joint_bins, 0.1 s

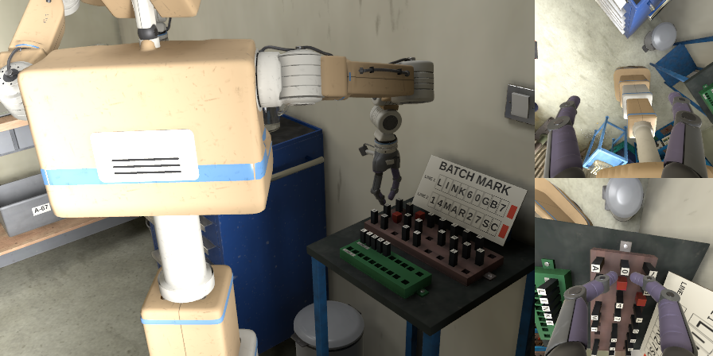R joints 67 58 -90 75 -67 -9 150, 377 -484 86, 3 -3 -100, 71 -70 4, 17, tips 0 -17 146, 0 17 146. L joints 126 4 -110 84 -76 37 -101, 398 98 388, 0 0 -100, 0 -100 0, 126, tips 0 75 146, 0 -74 147. Torso joints 706. Base. Camera -1059 -342 859, 89 11 -44, 9 -99 -8

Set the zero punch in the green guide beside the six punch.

124 124 128 121 133 128 129 35 128 128 128 128 128 128 128 128 128 128 128 128 128 255 128 128 128 128 128 128 128 128 128 128
